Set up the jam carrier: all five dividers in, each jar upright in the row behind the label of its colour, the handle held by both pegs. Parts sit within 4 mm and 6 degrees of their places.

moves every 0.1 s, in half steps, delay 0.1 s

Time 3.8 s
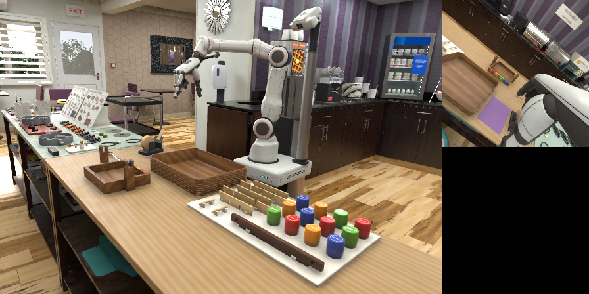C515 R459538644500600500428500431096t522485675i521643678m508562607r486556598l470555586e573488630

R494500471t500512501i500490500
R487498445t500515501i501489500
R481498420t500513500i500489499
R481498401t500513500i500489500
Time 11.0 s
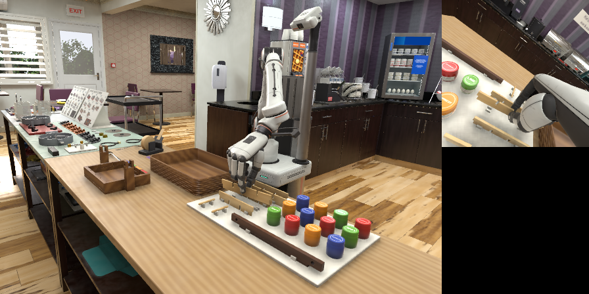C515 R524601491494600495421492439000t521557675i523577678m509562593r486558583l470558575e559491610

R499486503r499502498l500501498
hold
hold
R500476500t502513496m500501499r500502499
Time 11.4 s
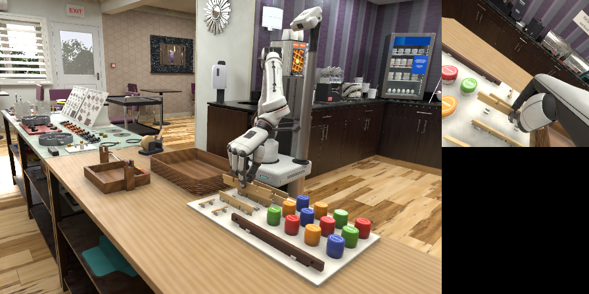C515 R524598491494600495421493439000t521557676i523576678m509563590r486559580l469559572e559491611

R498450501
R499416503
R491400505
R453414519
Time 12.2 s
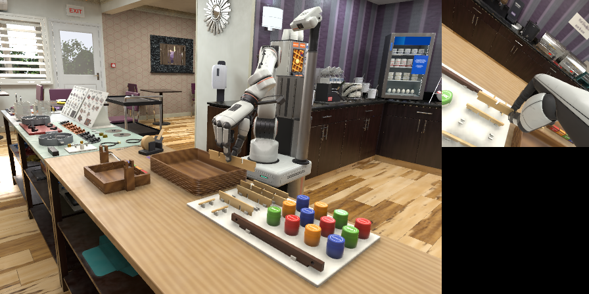C515 R504576499495600495421493439000t521557676i523576678m509564589r486561579l469559572e558489623

R378498547
R379500548501502502500
R378500549
R377500548500504504500
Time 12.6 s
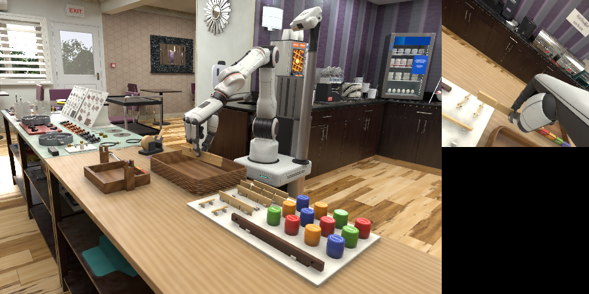C515 R478576508495600496421494440000t521557676i523576678m509564589r486561579l469559572e553489622

R375498549
R379498548
R375498549499502503500
R378498547499504503500
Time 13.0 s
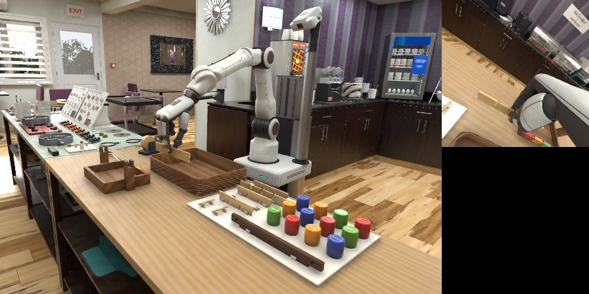C515 R450576518494600496420493441000t521557676i523576678m509564589r486561579l469559572e544491618

R381498547
R379500548
R377500548500502504500
R377500548
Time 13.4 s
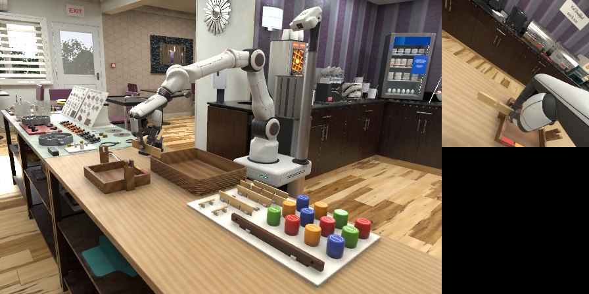C515 R424576528494600497419493442000t521557676i523576678m509564589r486561579l469559572e531496614

R378500547499502503500
R379510548
R390526542499502503500
R425556530
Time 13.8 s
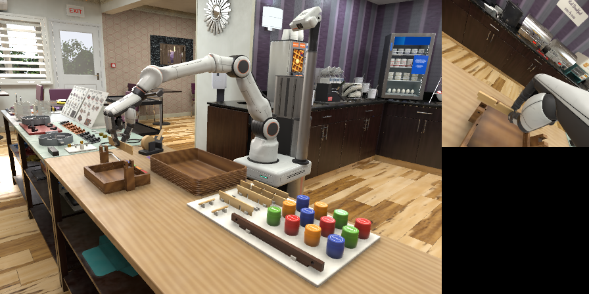C515 R397578538494600497419493442000t521557676i523576678m509564589r486561579l469559572e514506611

R460580515
R489582505
R500572500
R504552500499502503500
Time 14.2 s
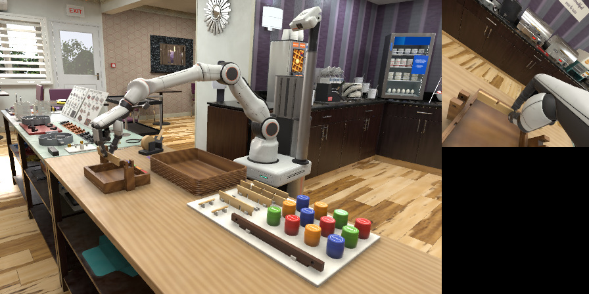C515 R388594541494600497419493442000t521557676i523576678m509564589r486561579l469559572e508510610

R504536500
R502514499
hold
hold
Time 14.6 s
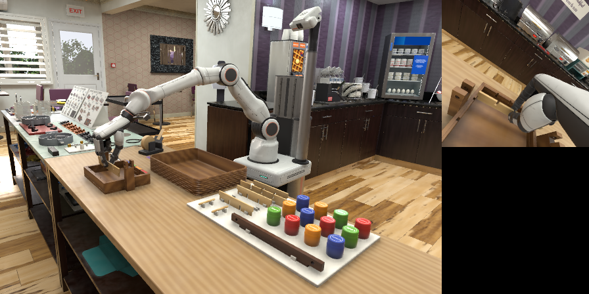C515 R388600541493600497418492443000t521557676i523576678m509564589r486561579l469559572e507511609

R503498501
hold
R504502500501500502500
R509504499
R509506499
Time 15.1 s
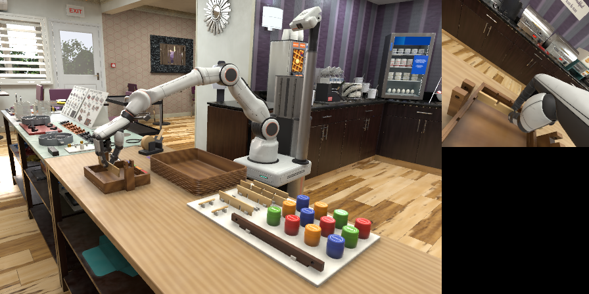C515 R389601541492600497418492443000t521557676i523576678m509564589r486561579l469559572e508511609

R503506501500502500500
R501508502
R501508502
R501506502
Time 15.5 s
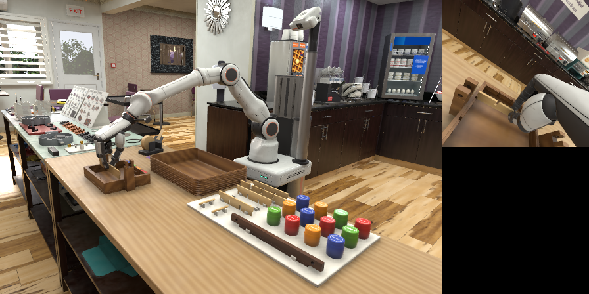C515 R390603541492600497418492444000t521557676i523576678m509564589r486561579l469559572e508511609

R501506502
R503508501
R503506501
R503504501
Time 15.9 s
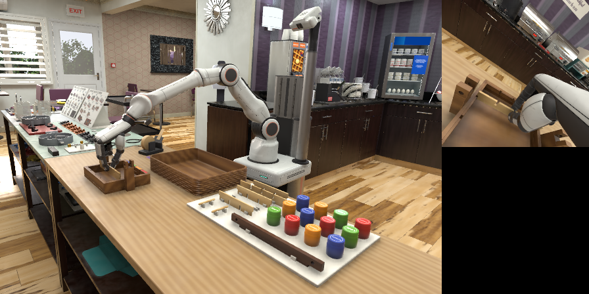C515 R390605541492600497418492444000t521557676i523576678m509564589r486561579l469559572e507511609

R501500502
hold
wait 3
R503498501
R504498500
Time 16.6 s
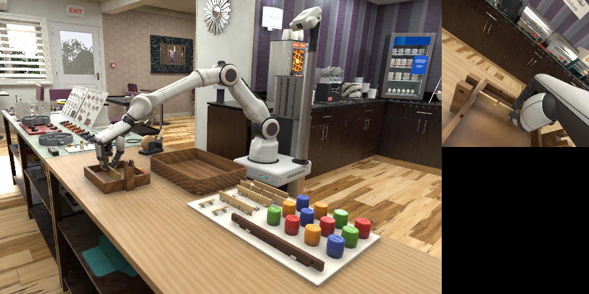C515 R390605541492600497418492444000t521557676i523576678m509564589r486561579l469559572e507511609

hold
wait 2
R500500500t503512496i503483493
hold
R501502502
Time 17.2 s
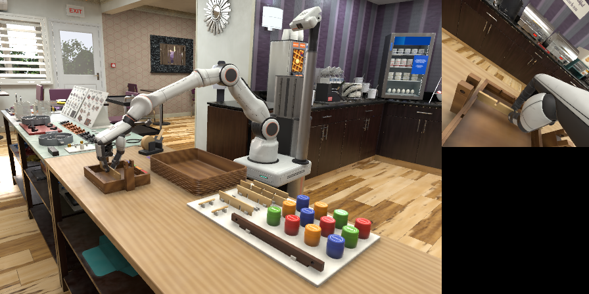C515 R390605541492600497418492444000t521557676i523576678m509564589r486561579l469559572e507511609

R501504502
R500504500
R498502501
R501498502
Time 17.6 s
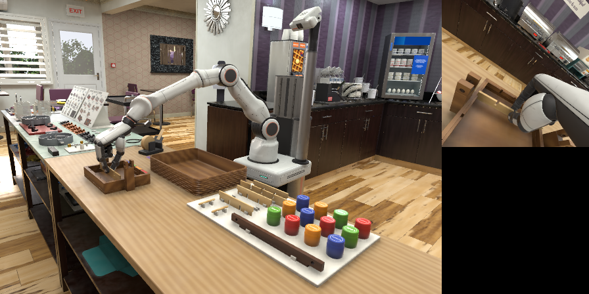C515 R389606541492600497418492444000t521556676i523576678m509564589r486561579l469559572e507512609

R508498502
R507500500
R501502502
R500502500
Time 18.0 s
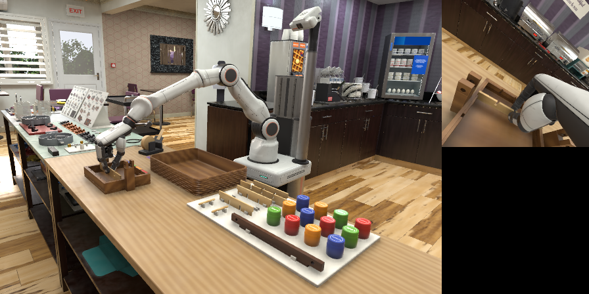C515 R390607541492600497418492444000t521557676i523576678m509564589r486561579l469559572e507512609

hold
hold
hold
R501500502
R501506502
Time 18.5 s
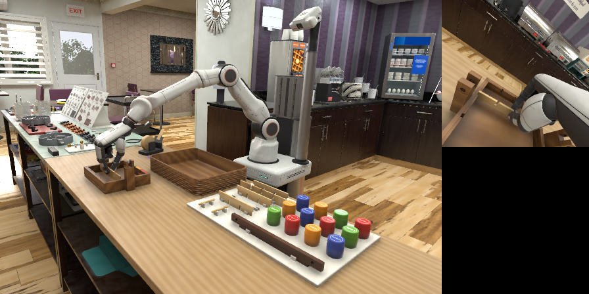C515 R390607541492600497418492444000t521556676i523576678m509564589r486561579l469559572e507512609

R501510502
R501508502
R501506502
R503506501
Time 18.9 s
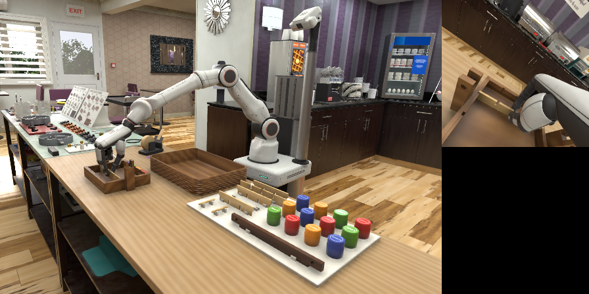C515 R389610541492600497418492444000t521556676i523576678m509564589r486561579l469559572e506512608

R503504501
hold
R500500500
hold
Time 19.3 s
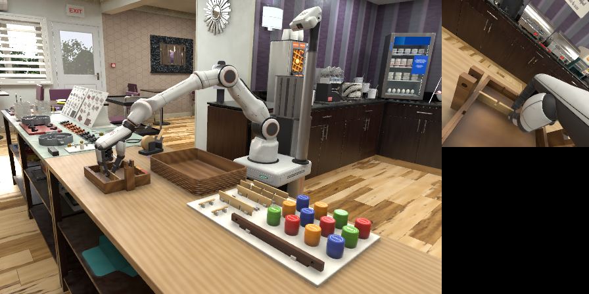C515 R390610541492600497418492444000t521556676i523576678m509564589r486561579l469559572e506513608

Rt502510497i502486495
Rt501504499i501494498
R503498501t500499500i500501500
Ri500501500
Rt500499500i500502500
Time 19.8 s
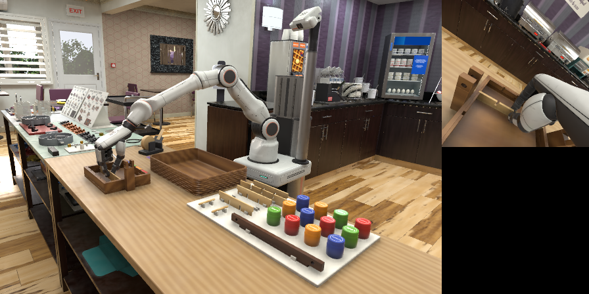C515 R390610541492600497418492444000t521555676i523577678m509564589r486561579l469559572e506513608

Rt501498500i500502500
Rt500496500i499505500m500500501r500500501l500500501
Rt500494500i499507500m500501505r500497504l500499502
Rt500496500m500498509r500497509l501497507
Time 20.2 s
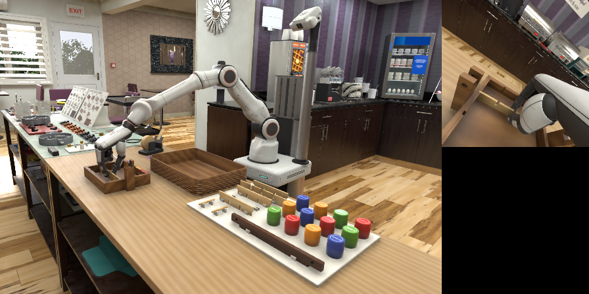C515 R390610541492600497418492444002t521550676i523582678m509565591r486560581l469559573e506513608

R501496502m500497511r500500506l501498505
R501480502m500498508r500499504l502497505
R503460501t500499501m500500503r500500503l501498504
R515430498m500500503
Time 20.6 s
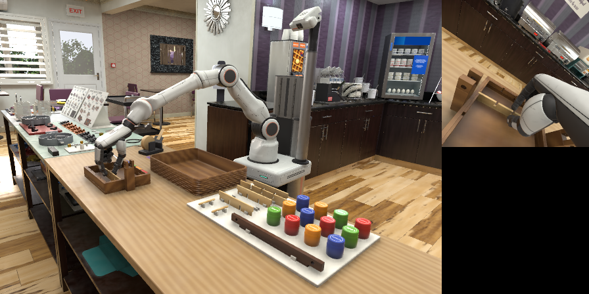C515 R390606541492600497418492444004t521548676i522585678m509562602r486558589l470555580e507511609

R534408493m500500503r500500503l500500502
R562406486500498500500r500500503l500500502
R592422478m500500502l500501502
R614448475r500499502
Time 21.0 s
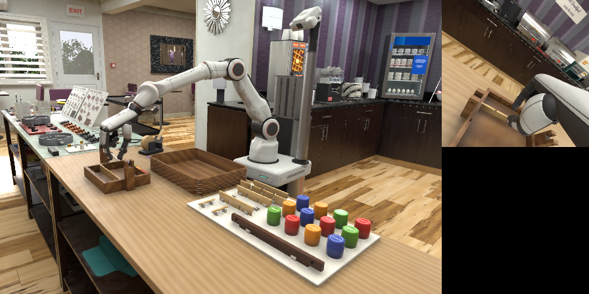C515 R402588538491600497418491443005t521548677i522585678m509562605r486558592l470555583e520502612

R621464472
R626476472501498497500l501500501
R626484472
R626492472
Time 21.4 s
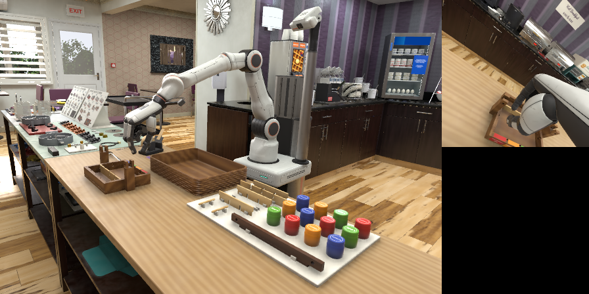C515 R429582532491599496418490443005t521548677i522585678m509562606r486557594l470555585e538493617

R625496470502498496500
R628498471500496496500
R629500472
R629502472
